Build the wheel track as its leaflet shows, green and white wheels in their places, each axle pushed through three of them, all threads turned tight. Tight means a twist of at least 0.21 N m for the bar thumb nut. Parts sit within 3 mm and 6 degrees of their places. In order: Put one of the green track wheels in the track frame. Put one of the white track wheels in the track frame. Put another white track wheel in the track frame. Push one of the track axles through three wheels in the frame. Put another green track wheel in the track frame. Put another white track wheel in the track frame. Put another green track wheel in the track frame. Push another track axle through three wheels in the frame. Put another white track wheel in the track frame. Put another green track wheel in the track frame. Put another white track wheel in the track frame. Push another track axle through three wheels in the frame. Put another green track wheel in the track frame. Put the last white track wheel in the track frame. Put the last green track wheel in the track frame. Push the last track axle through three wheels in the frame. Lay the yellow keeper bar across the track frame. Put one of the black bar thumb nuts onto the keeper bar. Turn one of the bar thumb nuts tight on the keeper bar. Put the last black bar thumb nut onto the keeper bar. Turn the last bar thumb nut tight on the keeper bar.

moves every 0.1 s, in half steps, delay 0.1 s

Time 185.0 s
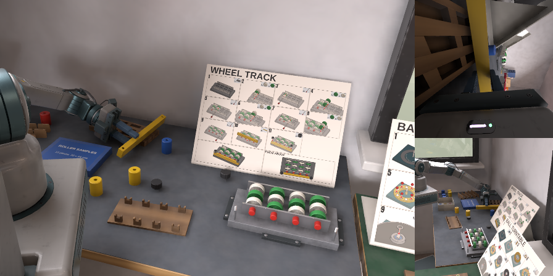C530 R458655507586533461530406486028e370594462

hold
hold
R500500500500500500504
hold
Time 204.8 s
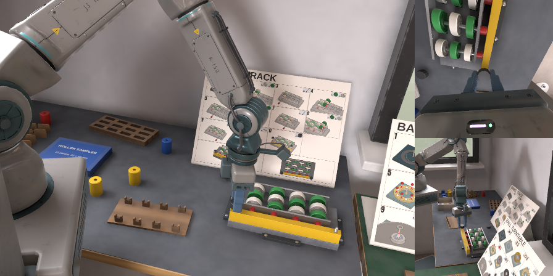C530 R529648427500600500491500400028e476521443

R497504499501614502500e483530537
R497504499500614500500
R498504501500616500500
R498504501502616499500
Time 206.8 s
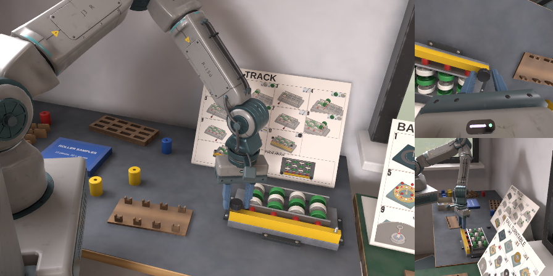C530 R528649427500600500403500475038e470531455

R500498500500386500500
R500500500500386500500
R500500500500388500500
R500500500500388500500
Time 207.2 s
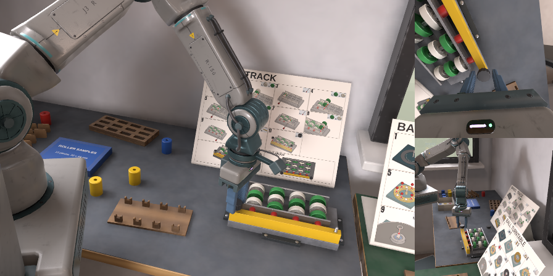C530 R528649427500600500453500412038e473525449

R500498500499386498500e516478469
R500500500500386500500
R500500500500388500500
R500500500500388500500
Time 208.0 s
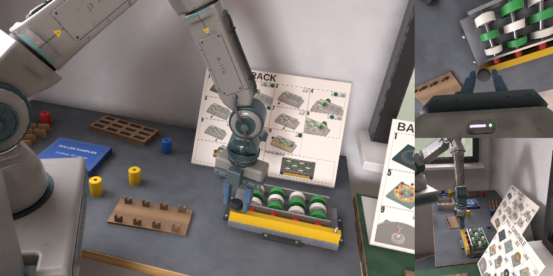C530 R528649427500600500593500462038e481516433

R500498500500388500500
R500498500500388500500
R500500500500388500500
R500500500502388499500e516494464
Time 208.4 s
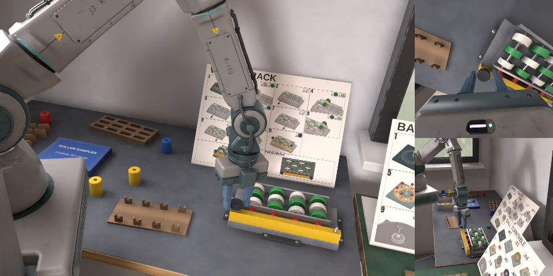C530 R528648427499600500590501543038e485514424

R500500500502388499500
R498500501500386500500
R500500500499394498500
R502500499500434500500
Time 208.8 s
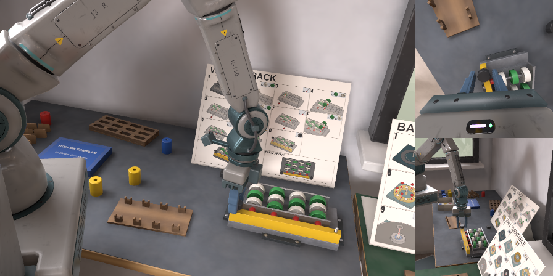C530 R528649427500600500529500596038e488513416

R500500500500476500500
hold
hold
R498500501500502500478
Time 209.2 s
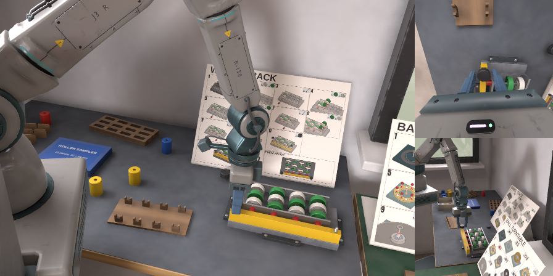C530 R528649427500600500510500600038e489512413

hold
R500500500
hold
R500500500500508500500
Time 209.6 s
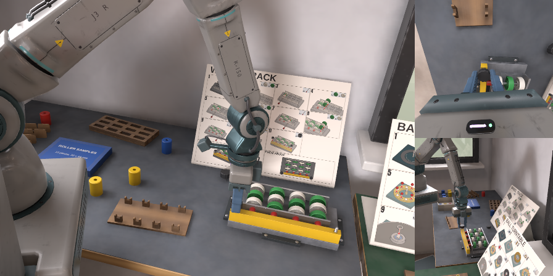C530 R528649427500600500511500599028e489512413

R500500500500546500500
R500500500500588500500
R500500500500608500500
R500500500500612500500
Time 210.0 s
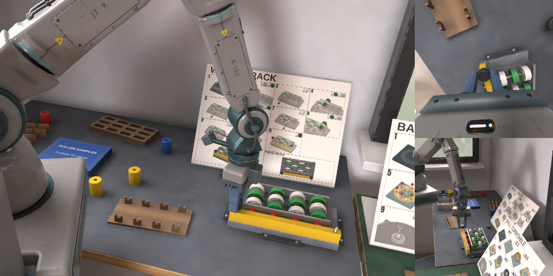C530 R528649427500600500551500586028e488512416

R500500500500614500500
R500500500500614500500
R500500500500612500500
R500500500500612500500
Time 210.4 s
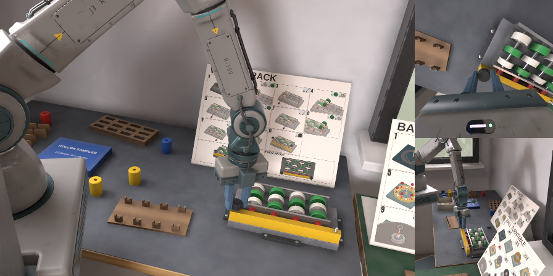C530 R528649427500600500598500520028e485514424

R500500500500612500500e481512542
R500500500502612499500
R500500500502612499500
R499500498500614500500e479520546
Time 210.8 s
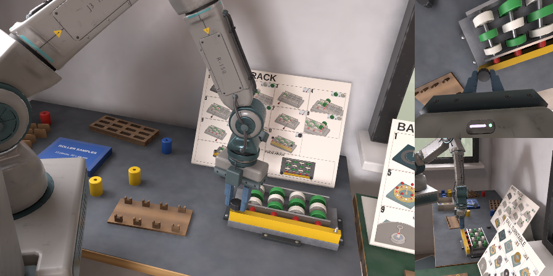C530 R528649427500600500581500441028e481516432

R499500498500614500500
R499500498500612500500
R497500499501612502500
R497500499500614500500
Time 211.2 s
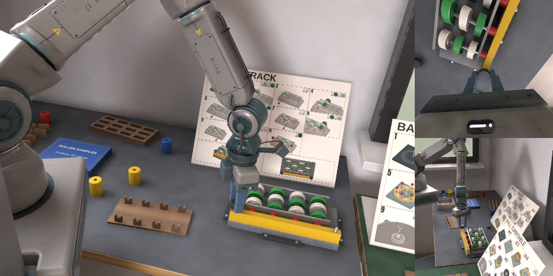C530 R528649427500600500511500401028e477520441

R497500499500614500500e479526539
R497500499501612502500
R497500499500612500500
R497500499500612500500
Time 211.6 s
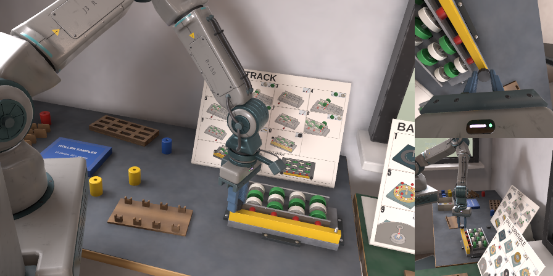C530 R528649427500600500434500425028e473525449

R498498501500614500500e483528529
R498498501500614500500
R498498501502614499500
R499498498502612499500e488524522
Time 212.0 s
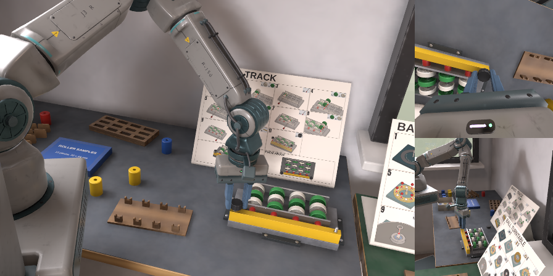C530 R528649427500600500400500499028e469531455

R499498498500612500500
R499498498500606500510
R498498501500568500500
hold
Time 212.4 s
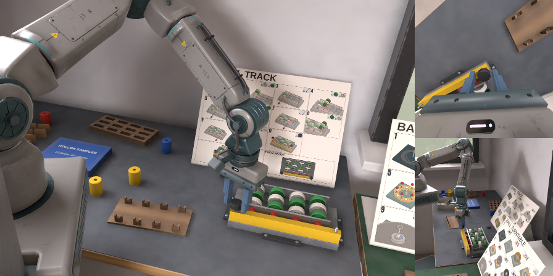C530 R528648427500600500427500569038e467536459

R500502500
R501502497500492500500
R499500498500454500500
R500500500500412500500e507486489
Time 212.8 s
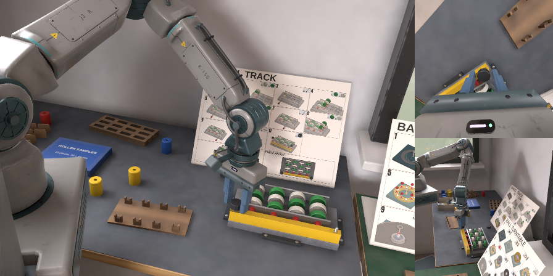C530 R528649427500600500427500568038e467536460

R500498500500390500500
R500500500500386500500
R500500500500388500500
R500500500500388500500e512478478
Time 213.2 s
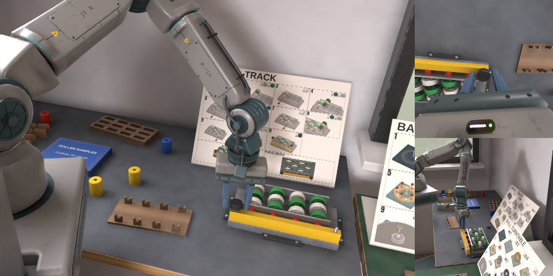C530 R528649427500600500400500496038e469532456

R500498500500386500500
R500498500500386500500
R500498500500386500500
R500500500500386500500e515478472
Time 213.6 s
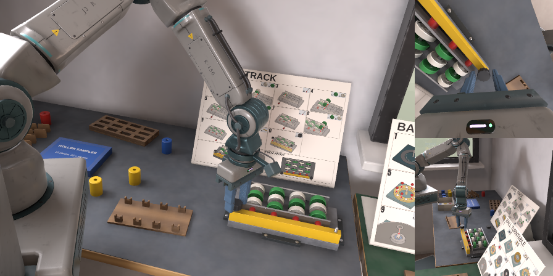C530 R528648427500600500436500423038e472526450

R500500500500388500500
R500500500500388500500
R500498500500386500500
R500500500500386500500
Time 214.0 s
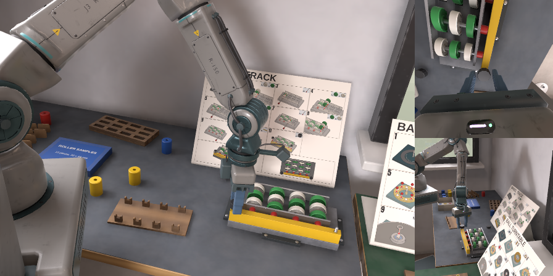C530 R528649427499600500514500401038e476521444

R500500500500388500500e517480463
R500500500500388500500
R500500500500388500500
R500498500500388500500
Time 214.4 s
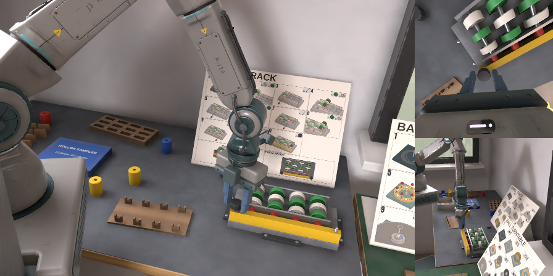C530 R528649427499600500582500443038e480517435

R500498500500386500500e516486462
R500500500502386499500
R500500500502388499500
R499500498500388500500
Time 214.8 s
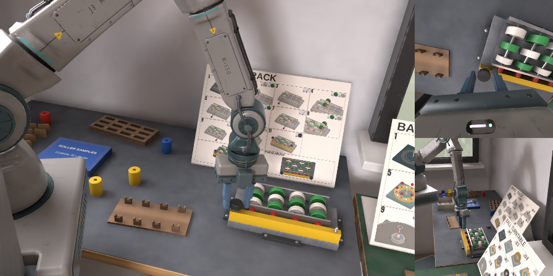C530 R528649428500600500597500523038e484514426

R500500500499388498500
R501498502499388498500e514494466
R500498500500388500500
R500500500500394500500
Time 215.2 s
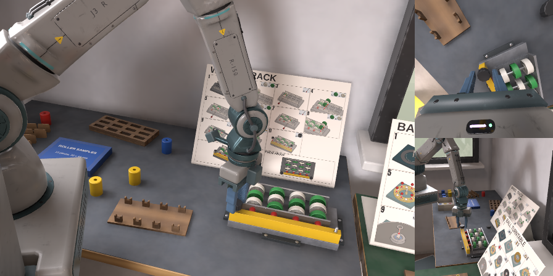C530 R528648427500600500548500588038e487512418

R500500500500434500500
R500500500500476500500
R498500501
hold
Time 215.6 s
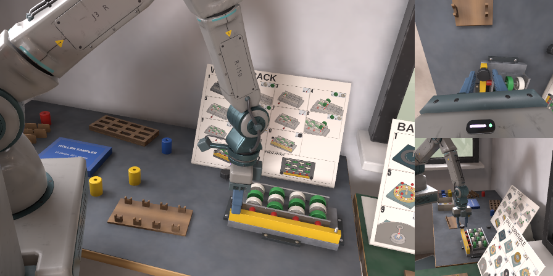C530 R528648427500600500510500600038e490512413

R499500498500502500478
hold
hold
R500500500
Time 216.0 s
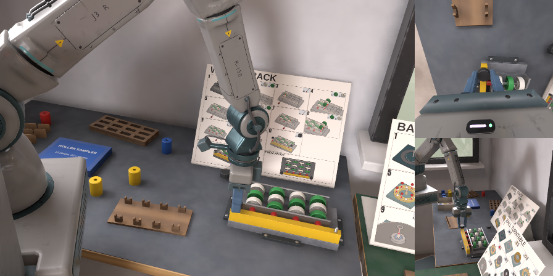C530 R528648427500600500511500599028e490512413

R500500500500508500500
R500500500500546500500
R500500500500588500500
R500500500500608500500
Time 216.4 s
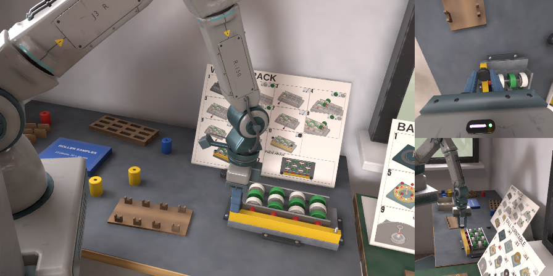C530 R528648427500600500532500595028e489512414

R500500500500612500500
R500500500500614500500e483506541
R500500500500614500500
R500500500502612499500e481508542
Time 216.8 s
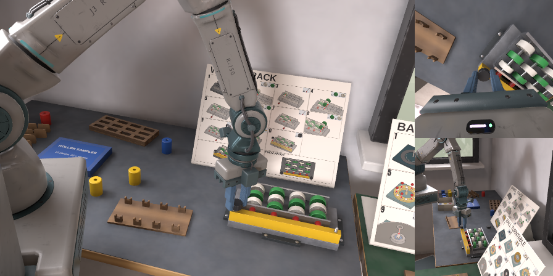C530 R528648427500600500592500540028e486513422

R500500500502612499500
R500500500500612500500
R500500500500612500500
R500500500500612500500
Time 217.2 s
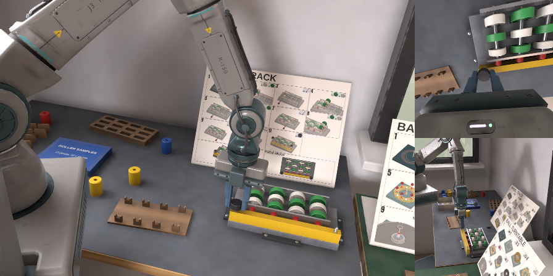C530 R528649427500600500591500459028e482515430

R500500500500612500500
R500500500500614500500e478522544
R500500500500614500500
R500500500500612500500
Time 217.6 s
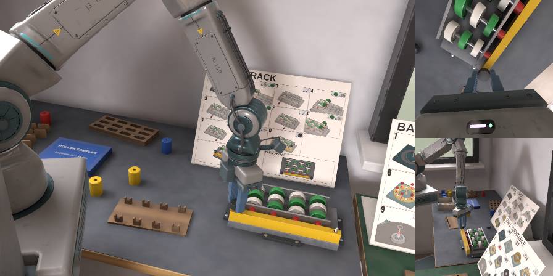C530 R528649427500600500531500405028e478519439

R500500500500612500500
R500500500500614500500e481526538
R500500500500614500500
R500500500500612500500
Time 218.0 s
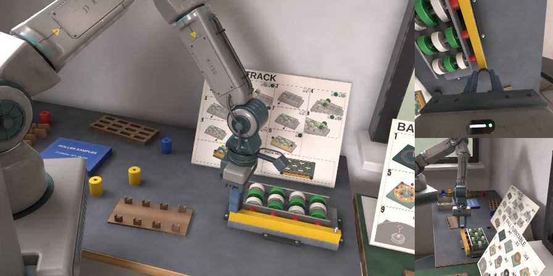C530 R528649427500600500451500413028e474524447

R498500501500612500500
R498500501500614500500e483528529
R500500500500614500500
R499500498500612500500
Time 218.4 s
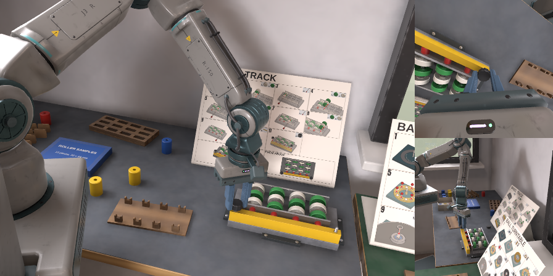C530 R528649427500600500402500478028e470529454

R499500498500612500500e488524522
R499500498500614500500
R498500501500606500510
R498500501500568500500
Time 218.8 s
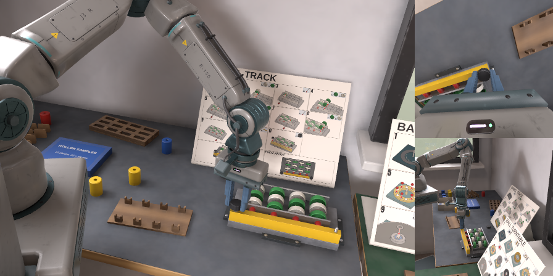C530 R528649427500600500417500557029e467534458

R499500498500526500500
hold
R500500500500492500500e499504503
R500498500500454500500e501496497
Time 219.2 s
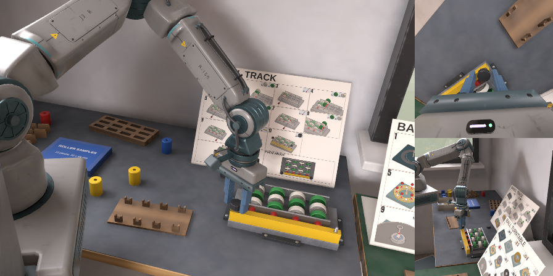C530 R528649427500600500430500572038e467536459

R500500500500412500500
R500500500500390500500
R500498500500386500500
R500498500500386500500e512476481
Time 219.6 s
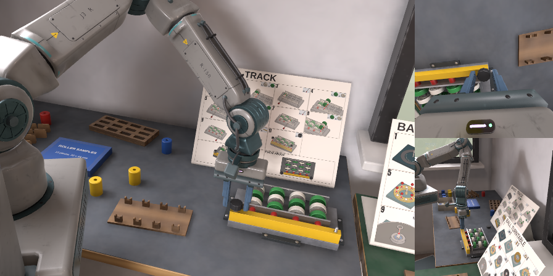C530 R528649427500600500401500517038e468533457

R500500500500386500500
R500500500500386500500
R500500500500388500500
R500500500500388500500e515476472
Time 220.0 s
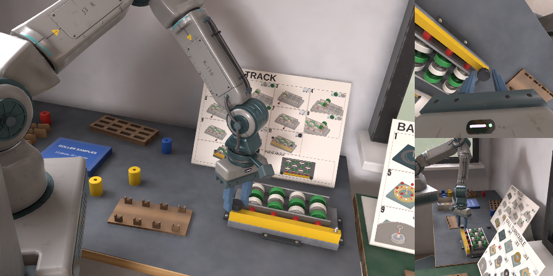C530 R528649427500600500422500438038e471528452

R500500500500386500500
R500498500500386500500
R499498498500388500500
R499500498500388500500e517480466
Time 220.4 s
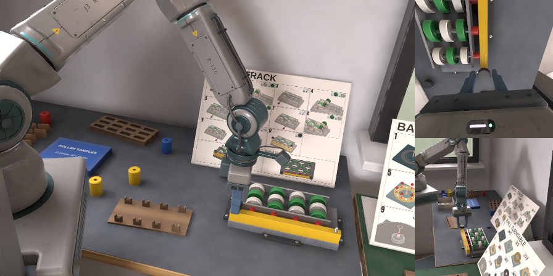C530 R528648427500600500493500400038e475522445

R500500500500386500500
R500500500500386500500
R500498500500388500500
R500500500500388500500
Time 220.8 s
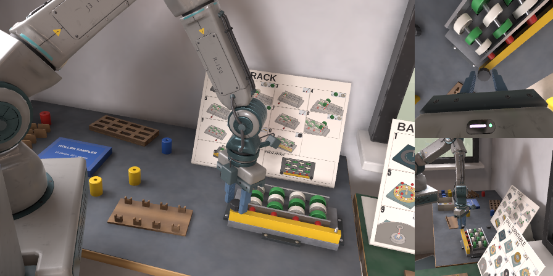C530 R528649427500600500569500428038e479518437

R501500502500388500500
R500500500500388500500e517488463
R500498500500386500500
R500498500500386500500
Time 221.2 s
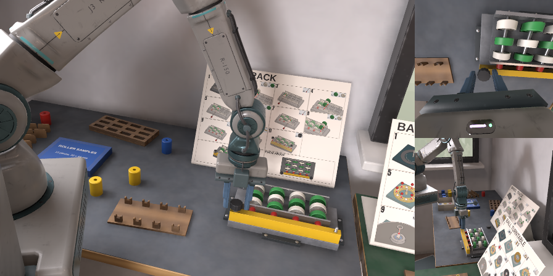C530 R528649427499600500600501502038e483515429

R500500500502388499500
R500500500502388499500
R500500500499388498500
R500500500499388498500e512496469
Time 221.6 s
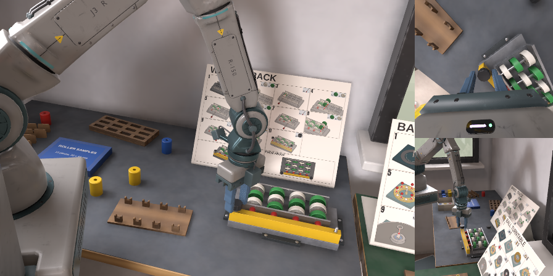C530 R528649427500600500565500576038e487513419

R500500500500396500500
R500498500500434500500
R500498500500476500500
R498500501
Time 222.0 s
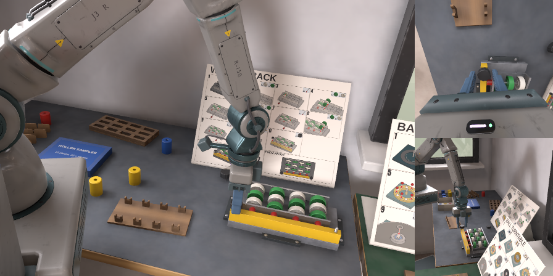C530 R529648427500600500510500599038e489512413

hold
R500500500500500500478
R500500500
hold
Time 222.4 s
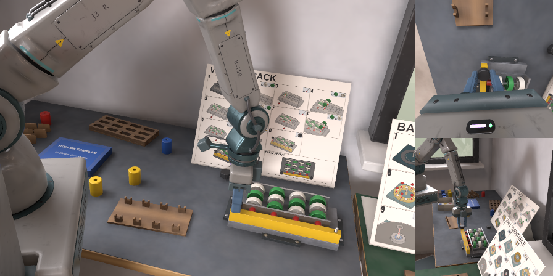C530 R528648427500600500510500599028e489512413

hold
R500500500500508500500
R500500500500546500500
R500500500500588500500
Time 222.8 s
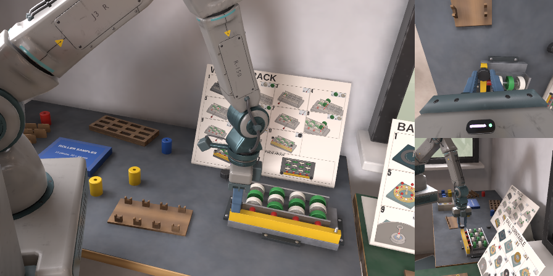C530 R528648427500600500516500599028e489512413

R500500500500610500500
R500500500500614500500
R500500500500612500500
R500500500500612500500
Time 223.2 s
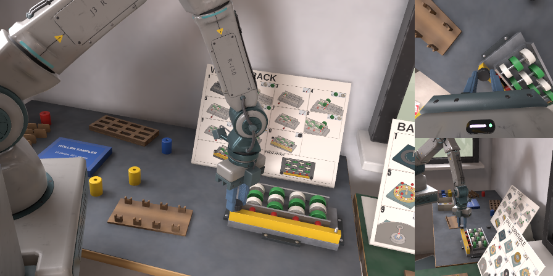C530 R528648427500600500582500558028e487513420

R500500500502614499500
R500500500502614499500e481510542
R500500500500612500500
R500500500500612500500
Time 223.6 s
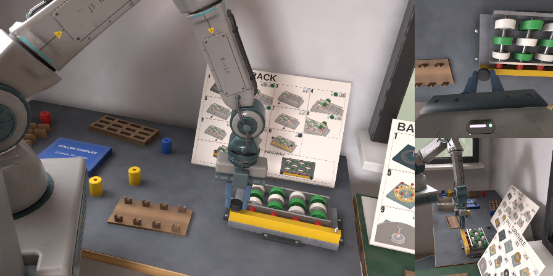C530 R528648427500600500598500479028e483514428

R500500500500612500500
R500500500500612500500
R500500500500612500500
R498500501500614500500e478524544
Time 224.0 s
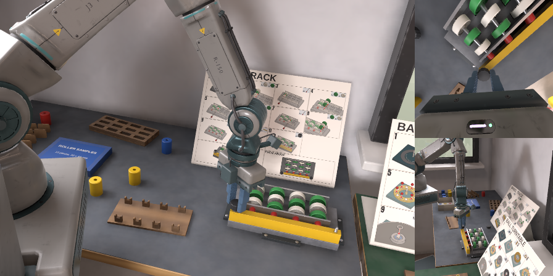C530 R528648427500600500550500414028e479518437

R498500501500614500500
R498500501500612500500
R500500500500612500500
R500500500500614500500
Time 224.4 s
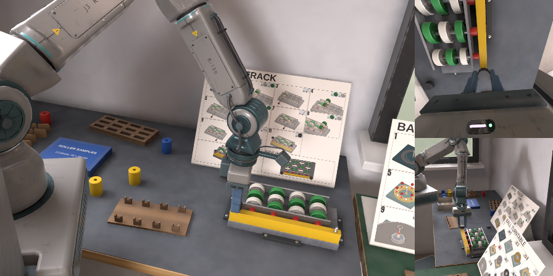C530 R528648427500600500470500405028e475522445

R500500500500614500500e482528535
R498500501500612500500
R498500501500612500500
R498500501502614499500
